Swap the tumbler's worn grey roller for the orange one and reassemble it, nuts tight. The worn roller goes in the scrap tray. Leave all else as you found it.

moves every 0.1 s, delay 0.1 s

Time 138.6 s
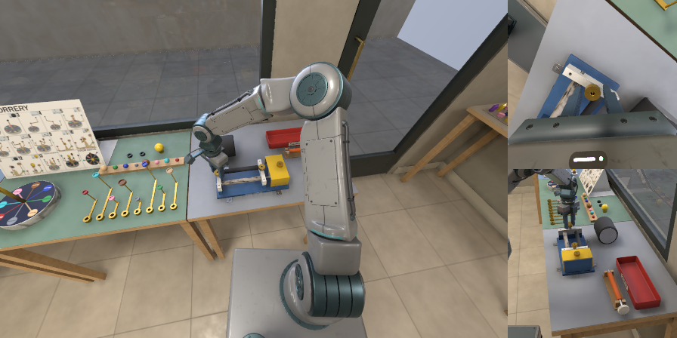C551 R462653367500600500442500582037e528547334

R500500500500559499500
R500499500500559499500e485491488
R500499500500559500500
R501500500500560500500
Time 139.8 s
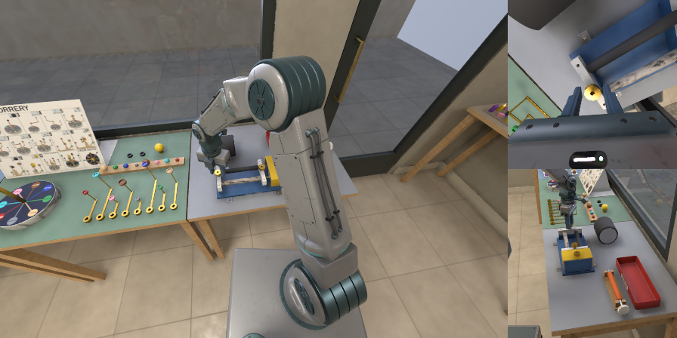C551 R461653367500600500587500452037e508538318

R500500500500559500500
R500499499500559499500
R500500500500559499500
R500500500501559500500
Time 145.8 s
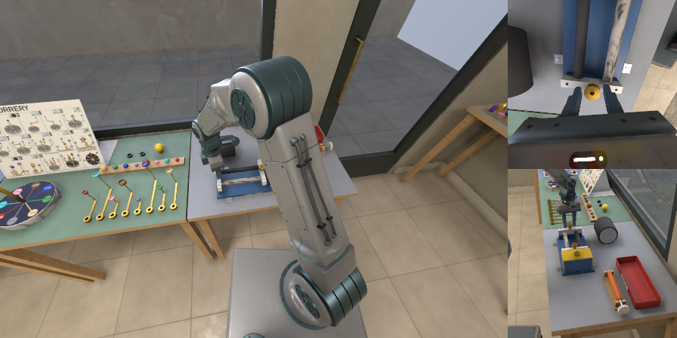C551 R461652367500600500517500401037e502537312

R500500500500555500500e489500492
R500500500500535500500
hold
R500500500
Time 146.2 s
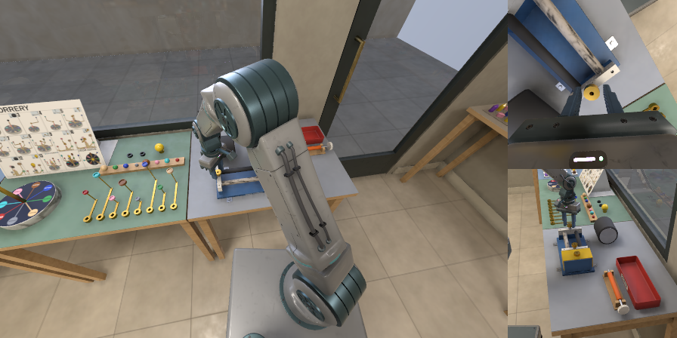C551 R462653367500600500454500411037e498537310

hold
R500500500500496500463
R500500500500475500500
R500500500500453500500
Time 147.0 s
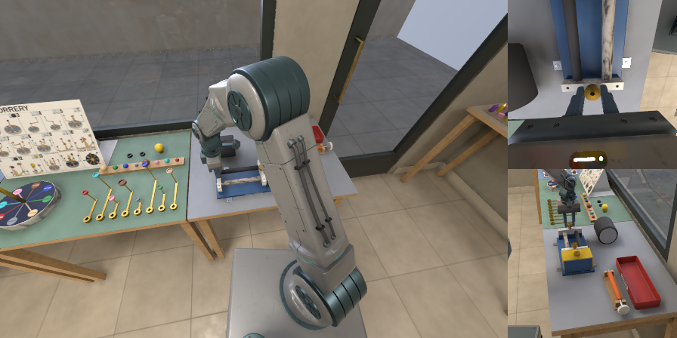C551 R461652367500600500543500410028e505537315

R500500499499441500500
R500500499499441500500e517503514
R500500499499441500500
R500500499499441500500
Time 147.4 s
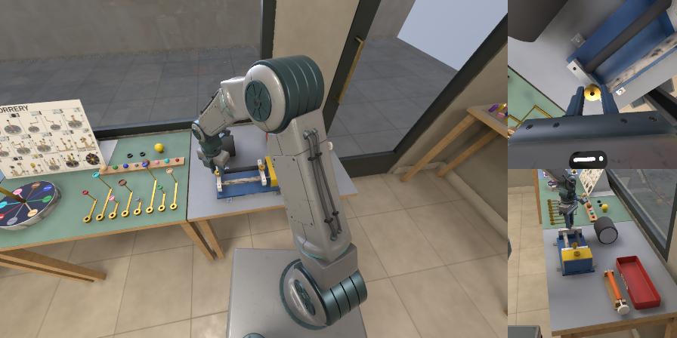C551 R461653367500600501597500478028e512538320

R500500499499440500500
R501500499499440500500
R501500499499441500500
R501500499499441500500
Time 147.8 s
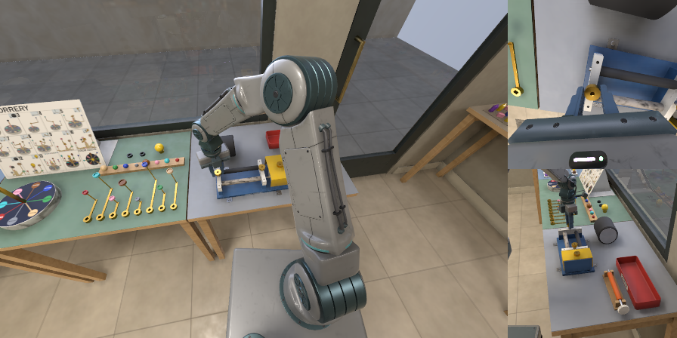C551 R461652367500600501578500563028e518541325

R501500499499441500500e518509515
R501501499499441500500
R501501499499441500500
R501501499499441500500
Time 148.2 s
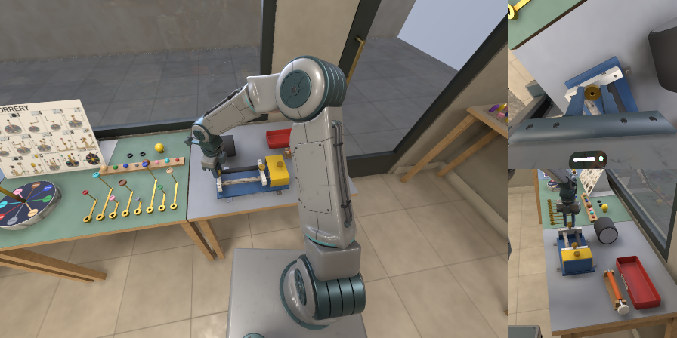C551 R461652367500600500500500600028e525544332

R501501499499441500500
R501501499499441500500e518515516
R500501499499441500500
R500501500499441500500
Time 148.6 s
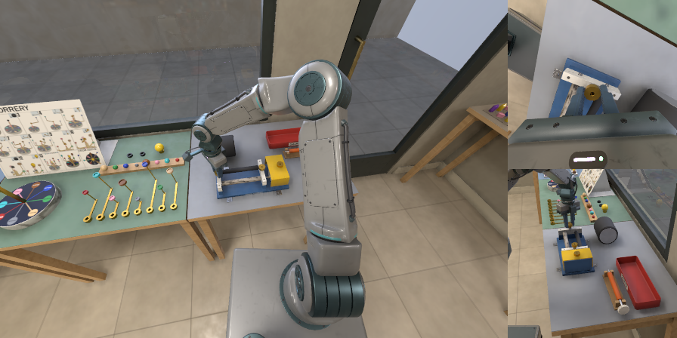C551 R461652367500600501422500563028e532550338

R500501500499441500500
R500501500499445500500
R500501500500465500500
R500501500500487500500
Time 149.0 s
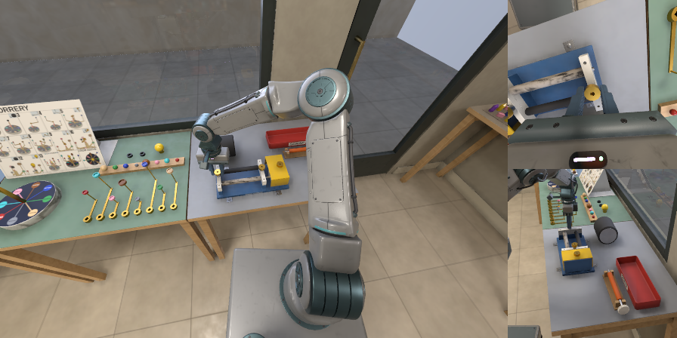C551 R461652367500600500401500486028e537556342

hold
hold
R500501500500526500510e496495497
R500501500500551500500
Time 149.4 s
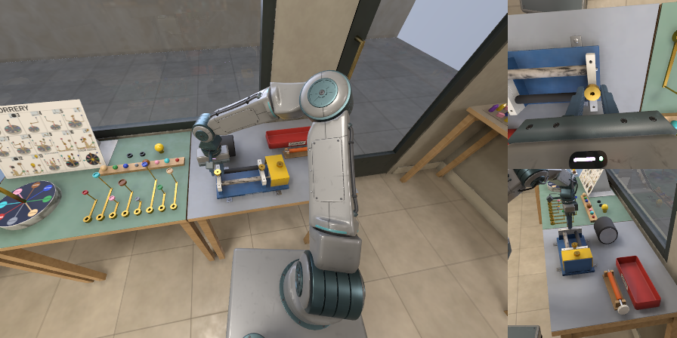C551 R461652367500600500401500485027e537555342

R500501500500559500500
R500500500500559500500
R501499500500559499500
R500499500500559499500
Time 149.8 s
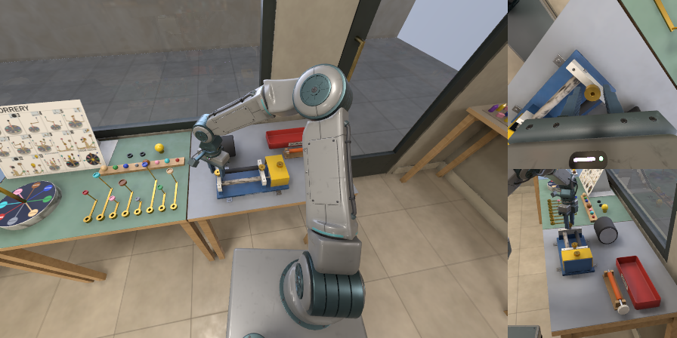C551 R461653367500600500426500567038e530548336

R499499500500559500500e486489487
R500500500500559500500
R501500500500559500500
R500500499501559499500
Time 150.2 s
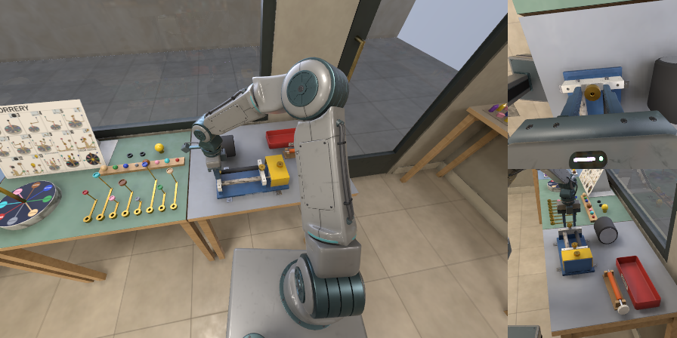C551 R461653367500600500506500600038e523543330

R500499499500559499500
R500499500500559500500
R500500501500559500500e487495489
R500500500500559500500
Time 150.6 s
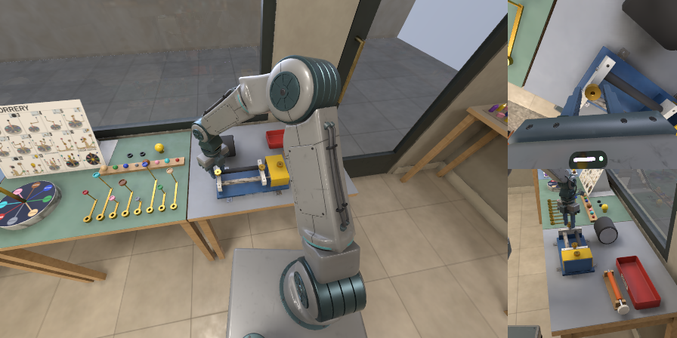C551 R461652367500600500581500558038e516540324

R500500500500559500500
R500500500501559499500
R500500500501559499500
R500500499500559500500
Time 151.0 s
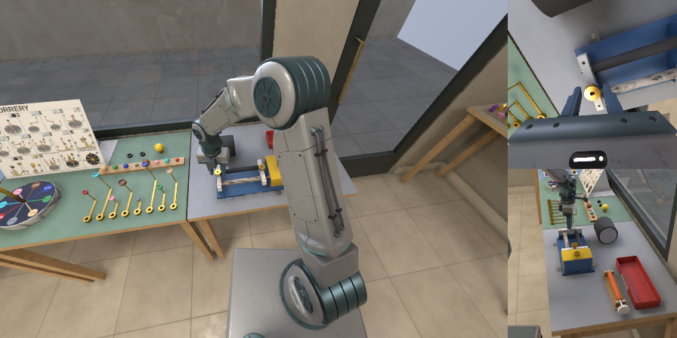C551 R461652367501600500596500473038e509538319

R501500500500559500500e489498491
R501499500500559500500
R500500500500559500500
R500500500501555500500
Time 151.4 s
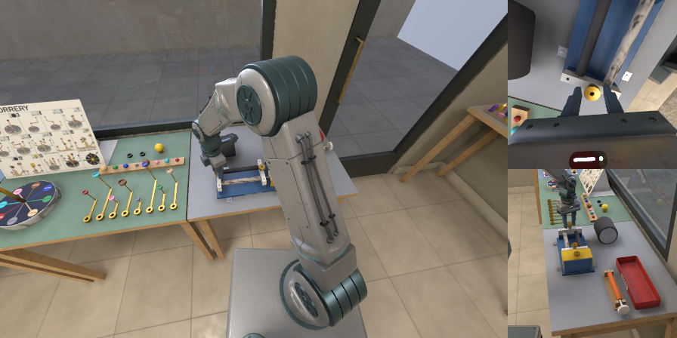C551 R461652367500600500539500408038e504537314

R500500500501534500500
R500499500500512500500
hold
hold
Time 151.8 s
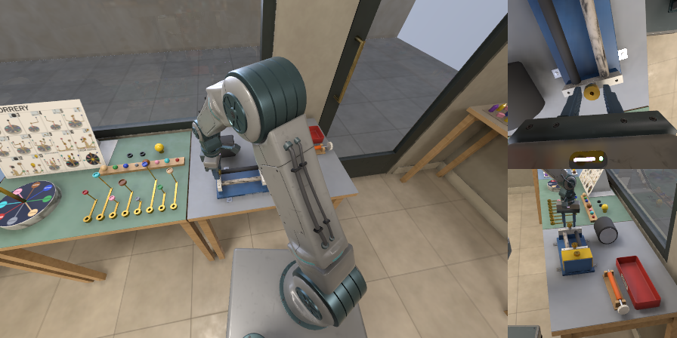C551 R461652367500600500497500400038e502537312

R500501500500475500463
R500501500500450500500
R501500500500441500500
R501500499500441500500
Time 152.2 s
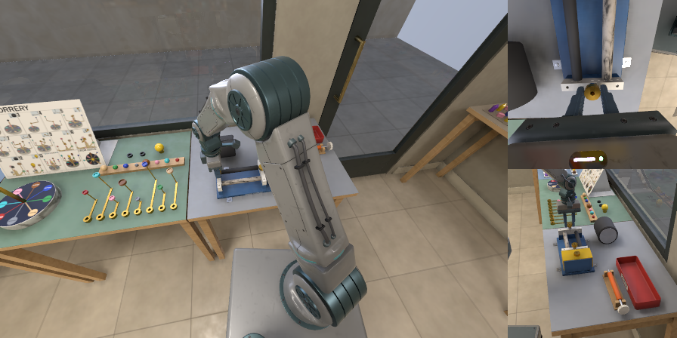C551 R461652367500600500544500410027e505537315

R501500500499441500500e517502513
R501500500499441500500
R500500500500441500500
R500500500500441500500
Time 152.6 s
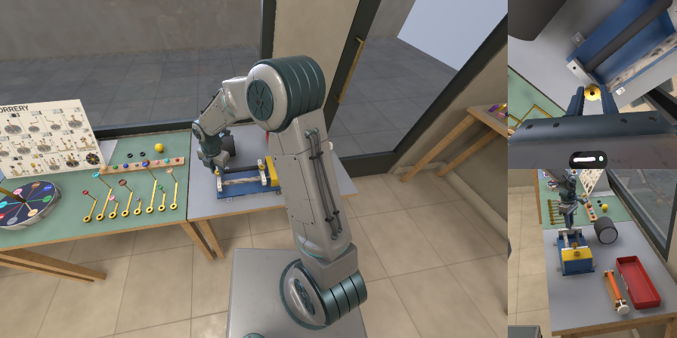C551 R461652367500600500598500478027e512538320

R500500500499440500500
R500500500499440500500
R500500500500441500500e517507514
R500500500500441500500
